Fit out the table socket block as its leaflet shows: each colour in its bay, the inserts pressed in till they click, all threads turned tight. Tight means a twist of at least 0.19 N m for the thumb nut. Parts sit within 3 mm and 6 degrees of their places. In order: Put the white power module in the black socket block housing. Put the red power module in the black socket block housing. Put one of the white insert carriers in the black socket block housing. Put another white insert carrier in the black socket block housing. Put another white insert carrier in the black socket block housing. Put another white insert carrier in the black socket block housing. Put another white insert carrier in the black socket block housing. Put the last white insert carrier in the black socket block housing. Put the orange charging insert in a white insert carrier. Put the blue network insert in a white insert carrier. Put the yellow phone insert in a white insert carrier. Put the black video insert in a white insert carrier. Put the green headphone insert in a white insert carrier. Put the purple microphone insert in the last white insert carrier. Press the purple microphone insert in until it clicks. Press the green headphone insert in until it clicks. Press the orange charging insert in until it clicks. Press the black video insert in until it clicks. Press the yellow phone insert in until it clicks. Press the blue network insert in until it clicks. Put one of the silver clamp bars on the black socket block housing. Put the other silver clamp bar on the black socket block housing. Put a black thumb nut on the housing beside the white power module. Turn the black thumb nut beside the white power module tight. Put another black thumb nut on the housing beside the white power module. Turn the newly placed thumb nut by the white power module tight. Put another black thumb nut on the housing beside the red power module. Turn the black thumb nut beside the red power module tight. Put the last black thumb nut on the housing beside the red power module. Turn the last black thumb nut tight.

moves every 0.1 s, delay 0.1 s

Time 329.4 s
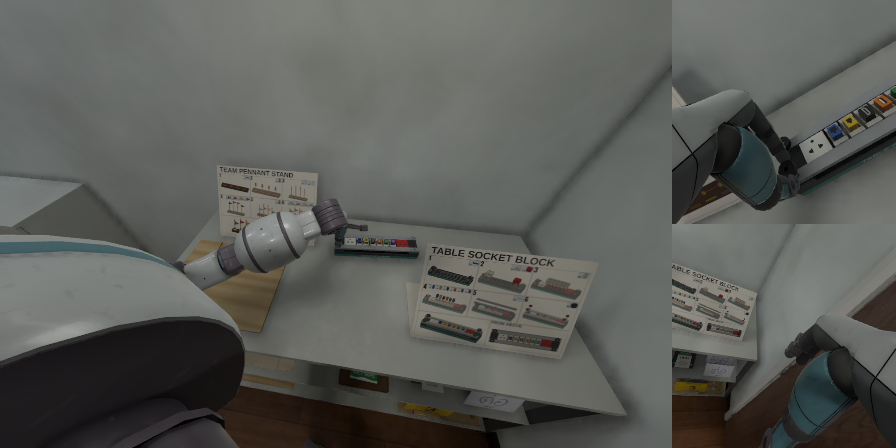C545 R617535179500600500556500583119t521486652i530630654m506630654e583564083 L504659394500600502494502400008t523463653i524423655m509445579e397625320 E534544

hold
hold
L498504500t499490498i501511497
L498508501501501500500
L498509501
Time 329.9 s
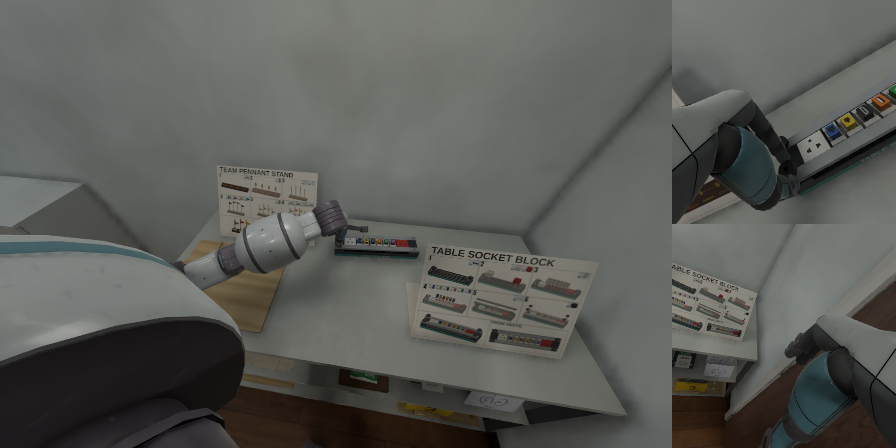C545 R617535179500600500556500583119t521486652i530630654m506630654e583564083 L504660394501600503494503400008t523463653i524424655m509445579e396625320 E534544

L499507500
L500504500
hold
hold
hold
